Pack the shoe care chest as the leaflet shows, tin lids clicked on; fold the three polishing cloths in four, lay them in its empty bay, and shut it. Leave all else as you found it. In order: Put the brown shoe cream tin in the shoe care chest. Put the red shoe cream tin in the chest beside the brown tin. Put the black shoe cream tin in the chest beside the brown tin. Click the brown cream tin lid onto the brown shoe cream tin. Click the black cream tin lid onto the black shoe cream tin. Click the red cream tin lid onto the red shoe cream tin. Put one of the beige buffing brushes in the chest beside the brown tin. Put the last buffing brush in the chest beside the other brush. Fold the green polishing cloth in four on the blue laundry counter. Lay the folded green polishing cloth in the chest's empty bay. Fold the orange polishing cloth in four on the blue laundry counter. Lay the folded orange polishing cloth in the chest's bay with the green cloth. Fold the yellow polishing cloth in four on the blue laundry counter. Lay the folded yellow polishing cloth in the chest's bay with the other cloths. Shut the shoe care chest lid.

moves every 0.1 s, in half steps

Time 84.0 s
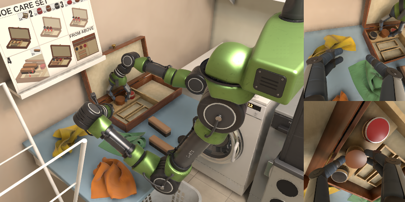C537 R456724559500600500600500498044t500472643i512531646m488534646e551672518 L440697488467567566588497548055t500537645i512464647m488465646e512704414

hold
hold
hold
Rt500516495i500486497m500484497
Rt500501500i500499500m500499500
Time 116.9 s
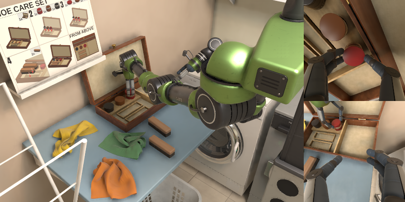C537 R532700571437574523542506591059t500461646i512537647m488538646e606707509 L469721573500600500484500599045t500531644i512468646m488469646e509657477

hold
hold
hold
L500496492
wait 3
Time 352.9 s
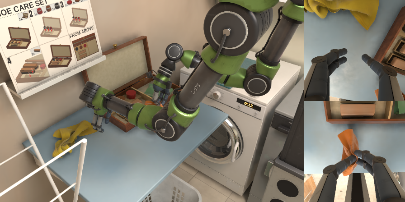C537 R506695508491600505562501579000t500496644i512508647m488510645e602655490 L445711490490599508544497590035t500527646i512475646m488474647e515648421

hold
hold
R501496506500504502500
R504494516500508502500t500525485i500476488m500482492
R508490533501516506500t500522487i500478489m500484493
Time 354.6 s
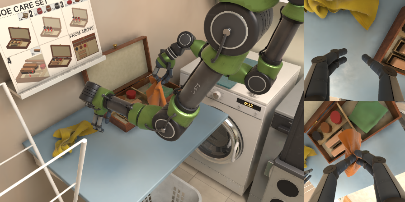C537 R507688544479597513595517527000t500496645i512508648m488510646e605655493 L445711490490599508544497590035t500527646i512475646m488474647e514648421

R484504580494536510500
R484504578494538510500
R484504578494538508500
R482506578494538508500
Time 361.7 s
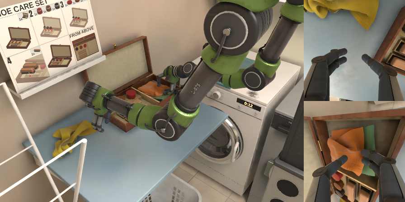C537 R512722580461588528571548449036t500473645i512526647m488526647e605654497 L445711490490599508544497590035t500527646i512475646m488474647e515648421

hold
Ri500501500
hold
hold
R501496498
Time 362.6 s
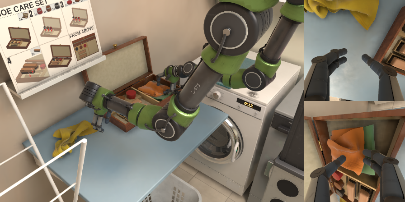C537 R513722580461588528571548449040t500471645i512528647m488528647e605654497 L445711490490599508544497590035t500527646i512475646m488474647e515648421

R505492497
R507488494
R508482492
R510474491
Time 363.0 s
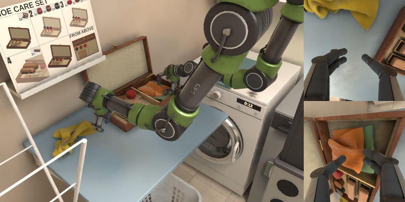C537 R513720579461588529571548449040t500471645i512528647m488528647e606655496 L445711490490599508544497590035t500527646i512475646m488474647e515648421

R510464491500496498500
R508452492501492496500
R505440495502486491500
R501430498502484489500
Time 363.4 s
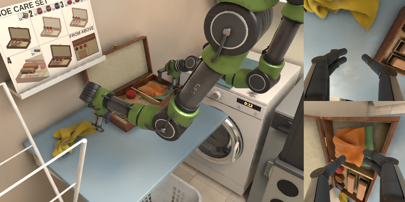C537 R514712578463589527575546453040t500471645i512528647m488528647e608655494 L445711490490599508544497590035t500527646i512475646m488474647e515648421

R500424500501482487500
R500430502501484487500
R500444500500486490500
R500464500
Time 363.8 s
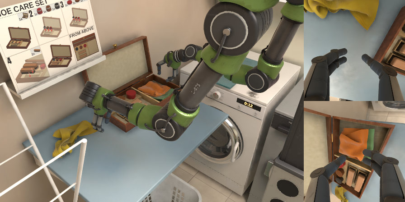C537 R514701578466591524582541460040t500471645i512528647m488528647e608655495 L445711490490599508544497590035t500527646i512475646m488474647e514648421

hold
R502492500500498500500
hold
hold
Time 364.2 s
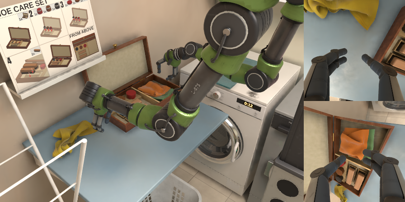C537 R514700578466591524583541461040t500471645i512528647m488528647e607655495 L445711490490599508544497590035t500527646i512475646m488474647e515648421

hold
R498500500501496498500t500502500i500498500m500498500
R497502503503492497500t500504499i500497499m500497499
R492504508507482494500t500502500i500498500m500498500
R489508513509474494500t500505499i500496499m500496499
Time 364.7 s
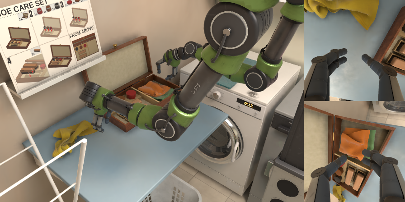C537 R514700579467591524585540465035t500473645i512526646m488526646e606655496 L445711490490599508544497590035t500527646i512475646m488474647e515648421

R486512518510468491500t500499500i500501500m500501500
R484514520510464489500i500500501m500500501
R483514523512462489500t500498501i500501501m500501501
R481514523512460489500
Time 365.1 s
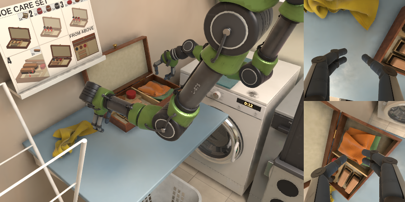C537 R511703582468592523592536485036t500473645i512526647m488526647e602653502 L445711490490599508544497590035t500527646i512475646m488474647e515648421

R481516523512458489500
R481514523512456489500
R481514523512456489500
R481514523514458489500
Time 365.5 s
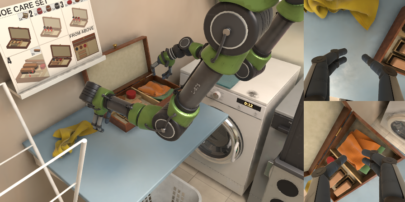C537 R507706586468592521595530510036t500473646i512526647m488526647e597650510 L445711490490599508544497590035t500527646i512475646m488474647e515648421

R481516523513458487500
R481516523513458487500
R481516523511458487500
R481516523512458489500
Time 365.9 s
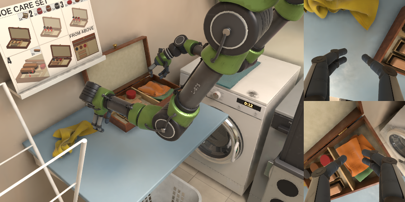C537 R504709591470593521591521535036t500473646i512526647m488526647e590645519 L445711490490599508544497590035t500527646i512475646m488474647e515648421

R482514521512458489500
R482512521512460489500
R484512518512464489500
R486510518510466489500
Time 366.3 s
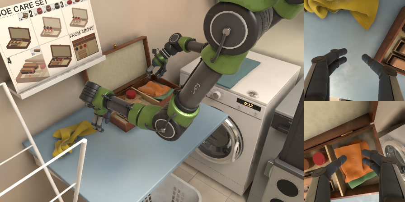C537 R500712595471593521581513557036t500473646i512526647m488526647e583637528 L445711490490599508544497590035t500527646i512475646m488474647e515648421

R489508513508474492500
R494504508505480495500
hold
hold
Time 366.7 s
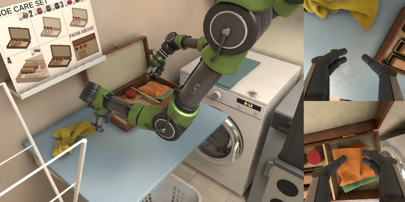C537 R498713597472594520573507567036t500473646i512526647m488526647e578630534 L445711490490599508544497590035t500527646i512475646m488474647e515648421

R501496498
hold
hold
hold
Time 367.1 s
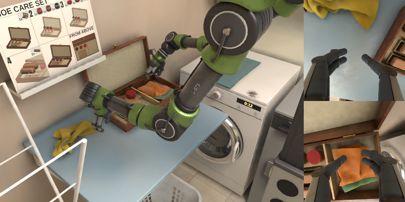C537 R498713597472594520573507568036t500473646i512526647m488526647e578630534 L445711490490599508544497590035t500527646i512475646m488474647e515648421

R504496499t500496500i500504500m500504500 L500498500502496500500
R506496501t500488500i500512500m500512500 L497496503502492500500
R511494502t500480500i500520500m500520500 L493494506502484500500
R515494503501498498500t500475500i500525500m500525500 L488492511502478500500
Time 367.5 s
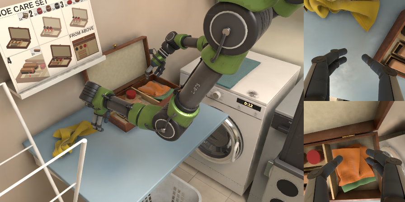C537 R499713597472594520573507568063t500459646i512539647m488539647e578630534 L444710491490599509539496592035t500527646i512475646m488474647e515648421

R520492506t500473500i500527500m500527500 L485490514501470498500
R522490507501498498500m500520499 L481490517503464497500
R523488509501498498500i500511499 L477490518503460497500
R523488509 L478488520503460497500
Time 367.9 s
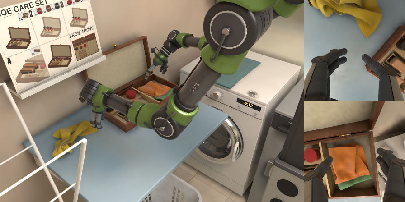C537 R502712599473594521572506569108t500437646i512562647m488562647e580631534 L441709494490599508520494598035t500527646i512475646m488474647e514648422

R523488509501498498500 L476488520503458497500
R525490509 L476486522503456495500
R525490509500496498500 L476488522505456497500
R523490509 L476486520505458497500
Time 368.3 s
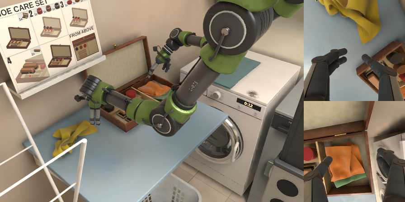C537 R506710601474594520572505570109t500436646i512563647m488563646e582632534 L436707498491599507495492600035t500527646i512475646m488474647e513647424

R523490509501496498500 L478488520503458497500
R523488509501498498500 L478488520503460497500
R524488507501498498500 L478488520503460497500
R522488507 L477488518503460497500
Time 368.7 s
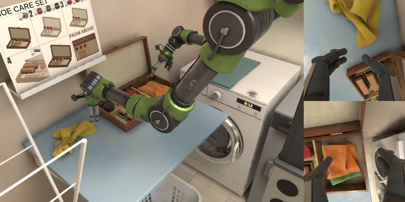C537 R510709602475595520571504571109t500436646i512563647m488563646e584633535 L432705501491599507471491595035t500527646i512475646m488474647e511646427

R523490509501498498500 L479488517503462497500
R523490509 L483490514503468497500
R523490509501498498500 L486492511501476498500
R523490509500498498500 L491494506502484500500
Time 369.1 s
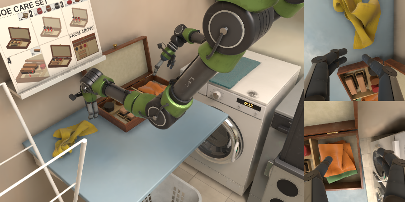C537 R513708604476595521570502572109t500436646i512563647m488563646e585634535 L429704504492599507454490588035t500527646i512475646m488474647e510644429

R523488509500496498500 L497496503500490500500
R523488509
R520488508501498498500 L501498498
R518490506
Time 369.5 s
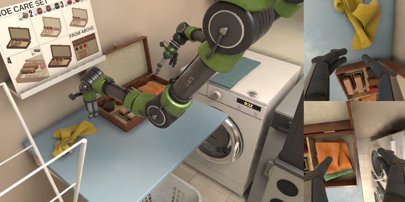C537 R517706606476595520569502573109t500436646i512563647m488563646e587634536 L429704504492599507452490587035t500527646i512475646m488474647e509644430

R515492503
R511494502
R508498500500498498500
R504498499
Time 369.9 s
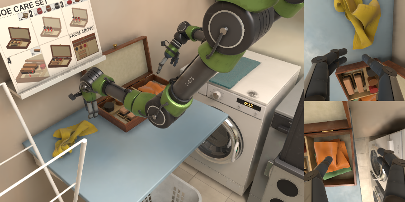C537 R518706607477595520568501573109t500436646i512563647m488563646e587634536 L429704504492599507452490587035t500527646i512475646m488474647e509644430

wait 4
R501496496
hold
R501496496
hold
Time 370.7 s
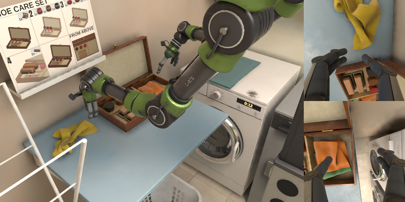C537 R518705607477595520568501573109t500436646i512563647m488563646e587634536 L429704504492599507452490587035t500527646i512475646m488474647e509644430

hold
R501502498 L501504498
R501514498e497512503 L501516498e497514503
R501534498e497532503 L501534498e497532503
R501552498e497548505 L501552498e495548503
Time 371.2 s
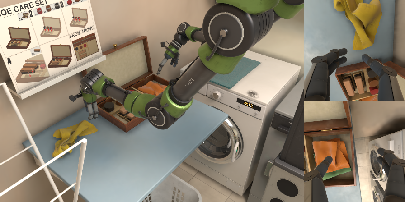C537 R518708607477595520568501573109t500436646i512563647m488563646e587636536 L429706504492599507452490587035t500527646i512475646m488474647e509646430

R500562498e495550505 L500562498e495552503
R500564498e496550507 L500564500e495552503
R500560498e497550505 L500560498e495552503
R501548498e499554502 L501548498e497554503
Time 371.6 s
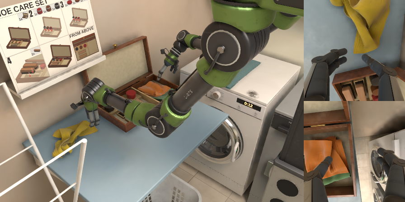C537 R518719607477595520568501573109t500436646i512563647m488563646e587645536 L429717504492599507452490587035t500527646i512475646m488474647e509655430

R501530498e500546500 L501532498e499544502
Re500526500 Le497526503
hold
hold
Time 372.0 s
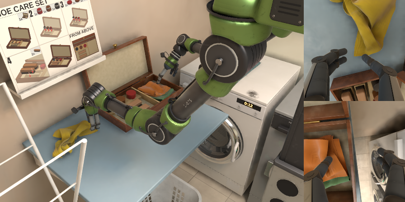C537 R518723607477595520568501573109t500436646i512563647m488563646e587651536 L429721504492599507452490587035t500527646i512475646m488474647e509661430

hold
hold
R501502498
R501504498
R501508498
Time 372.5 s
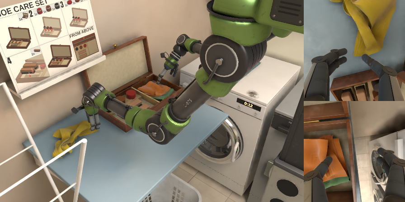C537 R518723607477595520568501573109t500436646i512563647m488563646e587651536 L429721504492599507452490587035t500527646i512475646m488474647e509661430

R502512500
R500516500
R500518500
R500518500
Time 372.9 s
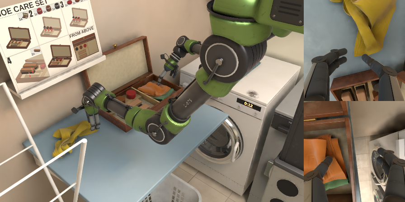C537 R518726607477595520568501573109t500436646i512563647m488563646e586650537 L429721504492599507452490587035t500527646i512475646m488474647e509661430

R501516498
R501512498
R501508498
hold
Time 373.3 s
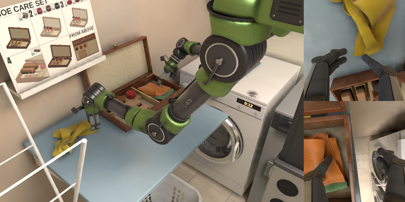C537 R518729607477595520568501573110t500436646i512563647m488563646e586649538 L429721504492599507452490587035t500527646i512475646m488474647e509661430

R501502498
R501500498 L501498498
hold
hold
R504498499t500501499
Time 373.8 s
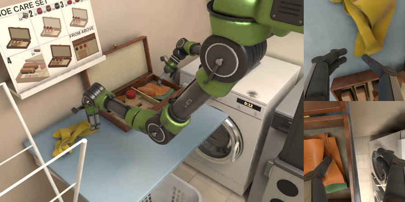C537 R518729608477595520568501573110t500435646i512563647m488563646e585648539 L429721504492599507452490587035t500527646i512475646m488474647e509661430

R506498499
R509498502
R511498504t500501500
R514498505
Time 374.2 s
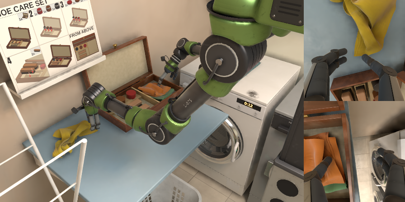C537 R519729608477595520568501573110t500436645i512563647m488563646e586648539 L429721504492599507452490587035t500527646i512475646m488474647e509661430

R514498505t500501501
R514498505
R515498505
R517498504
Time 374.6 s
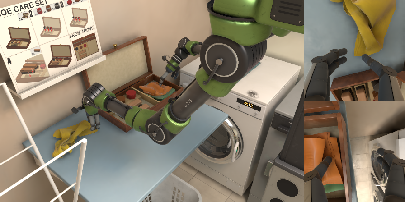C537 R520729609477595520568501573110t500435645i512563647m488563646e587648540 L429721504492599507452490587035t500527646i512475646m488474647e509661430

R517498504
R515498501
R510498500t500502501
hold
